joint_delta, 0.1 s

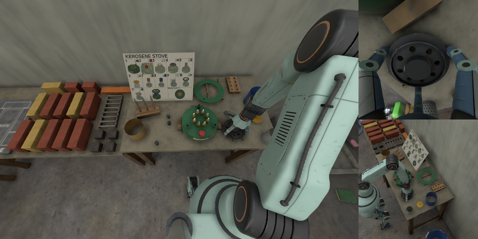R joints 18 38 124 10 12 29, 355 -128 19, 0 0 -100, 54 -84 0, 129, tips 0 -73 149, 62 36 149, -63 36 148. Torso joints 294. Base. Head 0 62. Camera 35 210 747, 46 0 -89, 0 -100 0

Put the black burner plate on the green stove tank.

R500484505491511506485t500522503i471483502m530483503 B500500500 E500499
